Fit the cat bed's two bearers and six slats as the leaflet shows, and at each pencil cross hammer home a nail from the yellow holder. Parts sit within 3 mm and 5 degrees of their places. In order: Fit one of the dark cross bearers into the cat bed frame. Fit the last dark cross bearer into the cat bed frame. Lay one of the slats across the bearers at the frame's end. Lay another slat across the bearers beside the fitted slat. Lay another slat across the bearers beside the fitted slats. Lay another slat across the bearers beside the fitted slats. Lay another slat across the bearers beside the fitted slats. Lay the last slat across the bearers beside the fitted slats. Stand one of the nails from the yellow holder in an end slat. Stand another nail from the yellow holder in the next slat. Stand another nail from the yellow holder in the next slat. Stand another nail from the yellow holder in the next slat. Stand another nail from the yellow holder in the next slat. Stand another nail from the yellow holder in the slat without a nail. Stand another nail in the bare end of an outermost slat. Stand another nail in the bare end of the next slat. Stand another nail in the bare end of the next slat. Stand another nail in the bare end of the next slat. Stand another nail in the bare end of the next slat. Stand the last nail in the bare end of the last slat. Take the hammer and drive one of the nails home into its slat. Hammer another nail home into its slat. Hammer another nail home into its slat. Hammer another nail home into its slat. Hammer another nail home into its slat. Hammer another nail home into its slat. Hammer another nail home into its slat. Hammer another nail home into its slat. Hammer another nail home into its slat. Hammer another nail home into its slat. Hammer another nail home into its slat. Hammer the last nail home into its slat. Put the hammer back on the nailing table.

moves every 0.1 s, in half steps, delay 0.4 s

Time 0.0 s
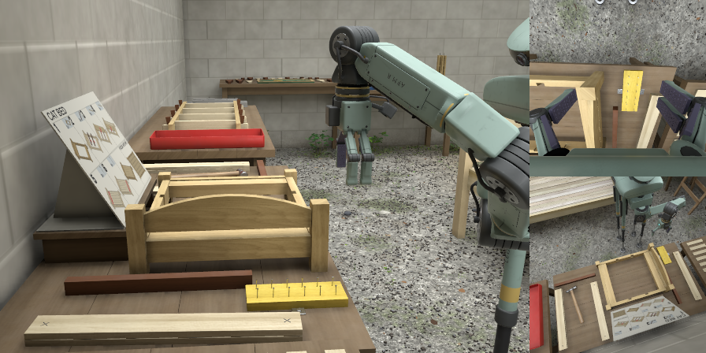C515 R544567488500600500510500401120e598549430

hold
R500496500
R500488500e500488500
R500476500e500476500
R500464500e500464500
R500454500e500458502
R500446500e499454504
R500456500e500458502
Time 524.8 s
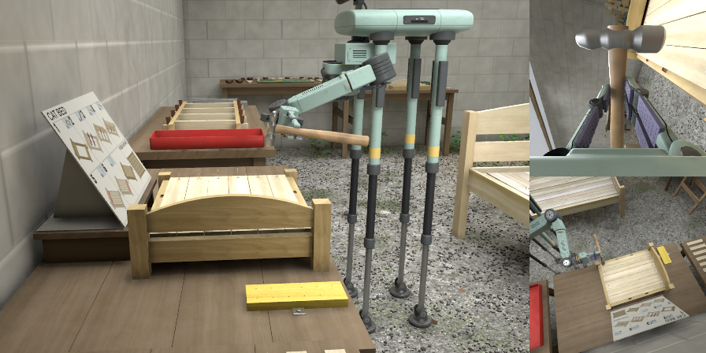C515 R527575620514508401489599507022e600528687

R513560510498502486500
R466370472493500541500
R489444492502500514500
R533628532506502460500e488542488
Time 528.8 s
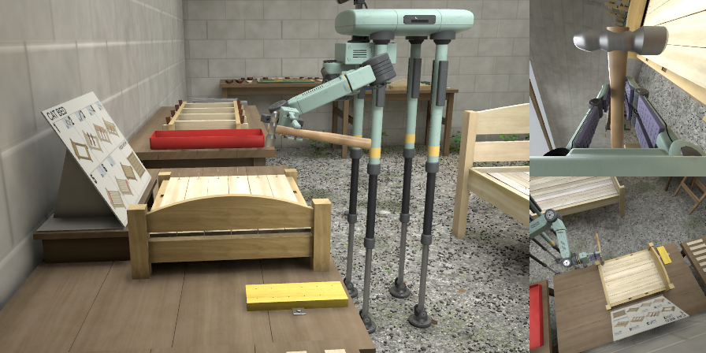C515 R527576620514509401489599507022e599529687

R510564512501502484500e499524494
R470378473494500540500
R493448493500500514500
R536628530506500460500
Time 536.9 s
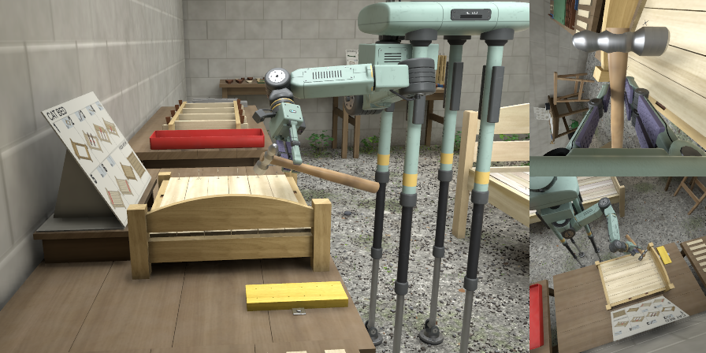C515 R519572542512569429459569560022e603528587

R486504548530458517500e471482502
R488502549528454515500e476488500
R492504551528454513500e482502497
R492508553528456513500e492494501
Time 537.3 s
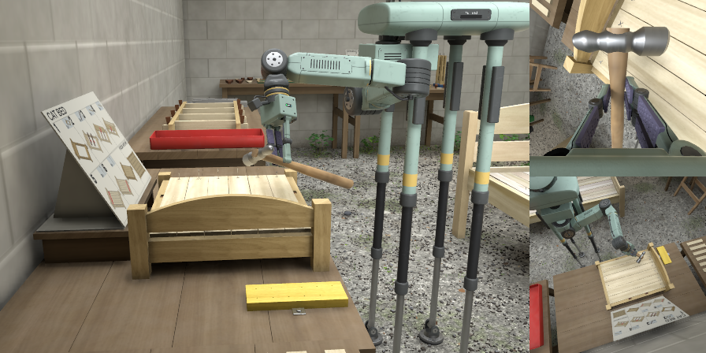C515 R513572551507587452438542567022e599528586

R494506552528456515500e499488504
R494504552526456514500e504500501
R492504551528454515500e507514497
R492506553530454515500e511524494
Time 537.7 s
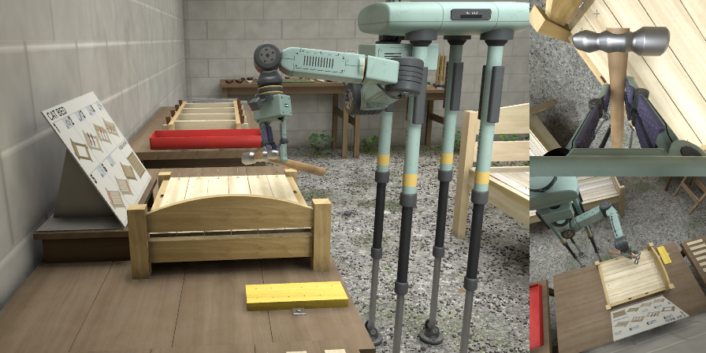C515 R511574562510596475416522549022e594527586

R492508551528456515500e517528495
R493514545526460512500e521530495
R492528539522464512500e521536495
R496552524513478508500e519540495
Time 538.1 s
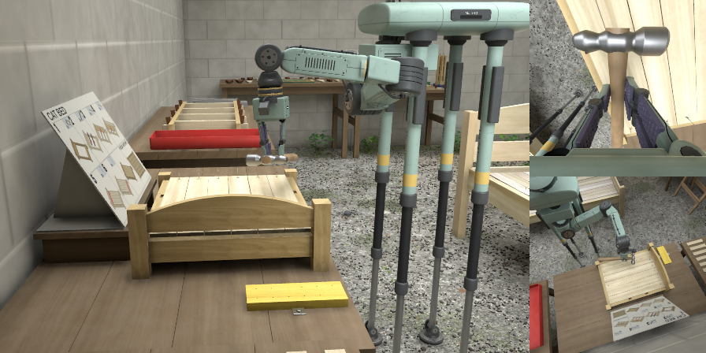C515 R509575573505600498402505521022e594527586

R500572512504492503500e513538496
R500568502e505532497
R500554500e505530497
R500536500e500518498
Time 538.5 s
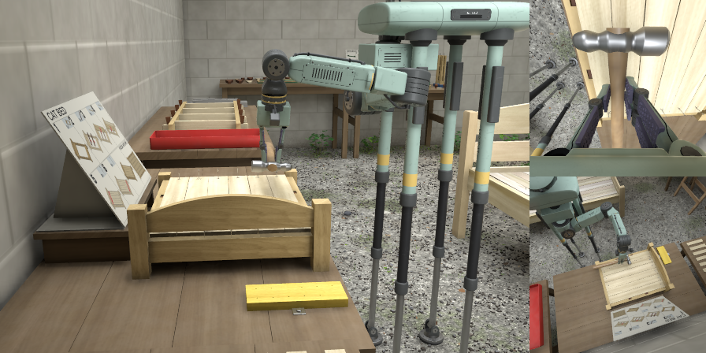C515 R507580582494599515400495494022e598534585

R500530500500500500522e504514499
R502518500e502504500
Re502500500
hold
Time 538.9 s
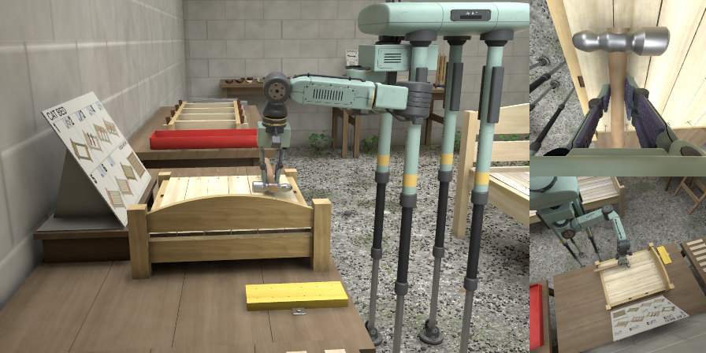C515 R507594582494599516400495493022e600542584

hold
hold
hold
hold
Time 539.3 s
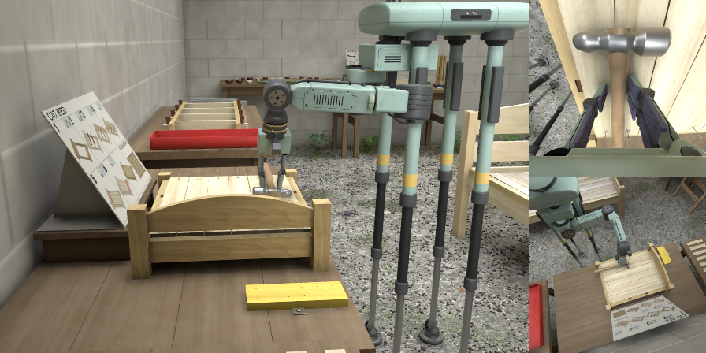C515 R507597582494599516400495493039e600543584

R500496502490500496500
R499494504481500495500
R497492506473500492500
R499494506471498491500
R499502506481498495500
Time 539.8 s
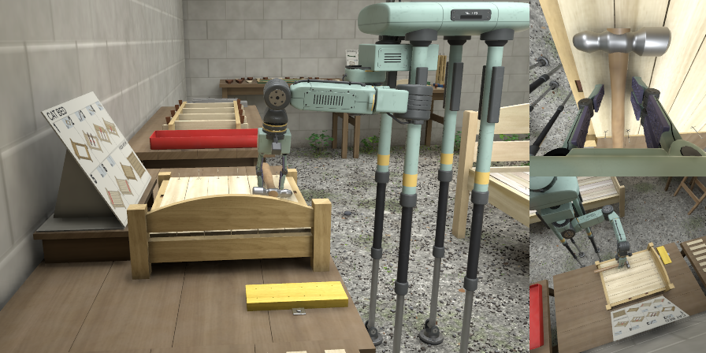C515 R507597582494599515400495492045e600543584

R499508504490500496500e494486501
R500508500
R500504500
hold
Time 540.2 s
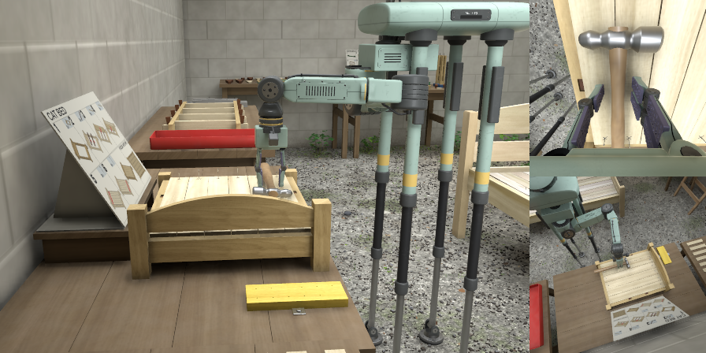C515 R507595583500600497400499492045e598537584

R500500500500500502460
R500500500500500500460
R500500500500500500460
R500500500500500500461
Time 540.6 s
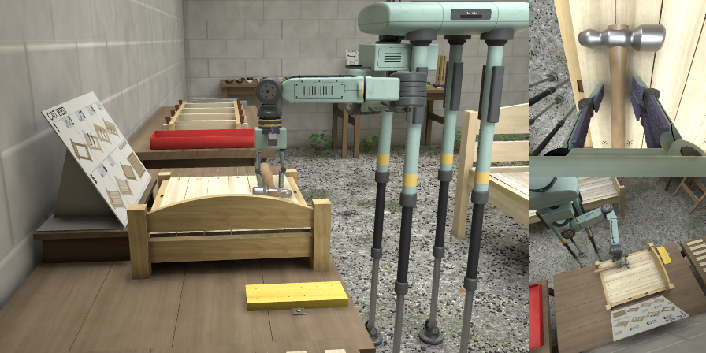C515 R507597584501600495400500493045e597536584

hold
hold
hold
hold
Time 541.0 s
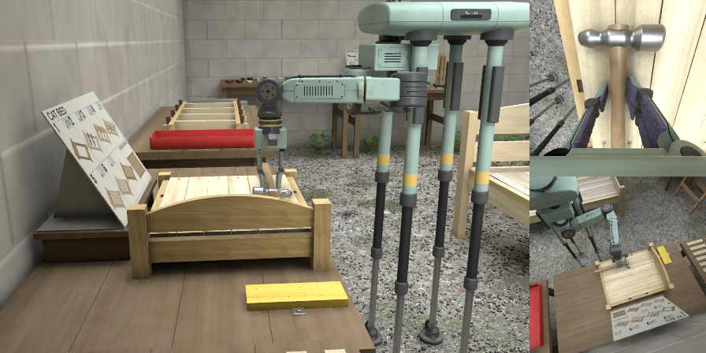C515 R507597584500600495400500493027e597536584

hold
hold
hold
hold
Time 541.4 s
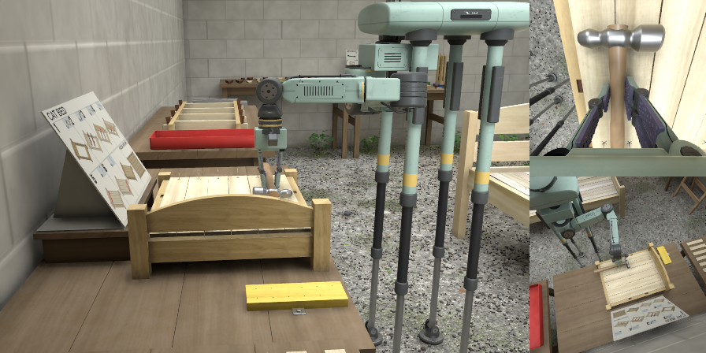C515 R507597584500600495400500493023e597536584

R500484500
R500464500
R498438500
R500420500e496456510
R501418494498502500500
R502430488496506497500
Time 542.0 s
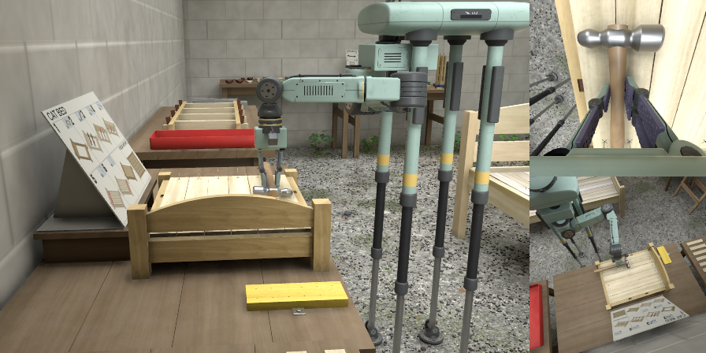C515 R507595584500600495400500493022e597536584

R501454482491516494500
R501472480487526492500
R503484478483532491500e493480505
R504488474483534491500e497480506
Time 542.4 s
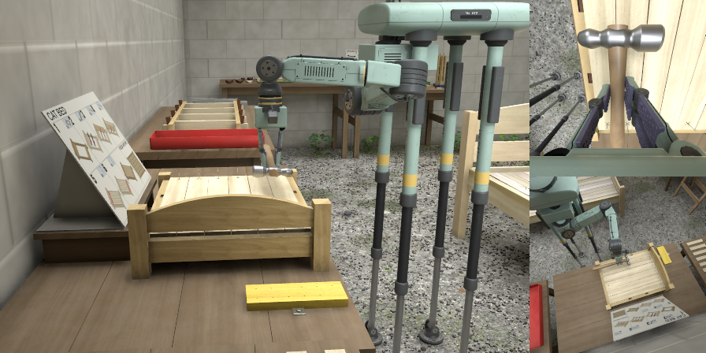C515 R507581583500600495400500494022e597529586

R504490472483534491500e499482506
R503490470483534491500e499486504
R503488470483534491500e503486505
R505488470483534491500
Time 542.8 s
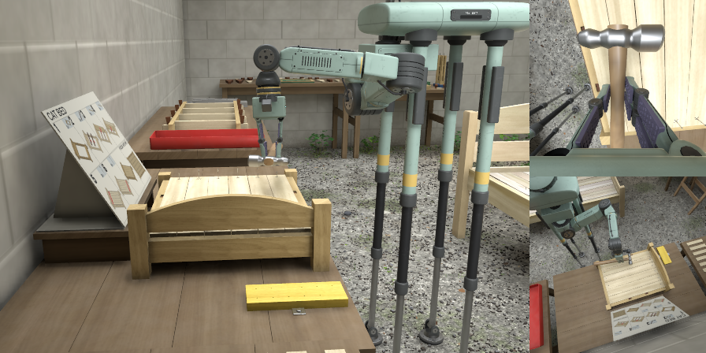C515 R508575579504599486401506512022e595525587

R505490470483534491500
R505490468483534491500
R505492466483534491500
R505492466481532491500
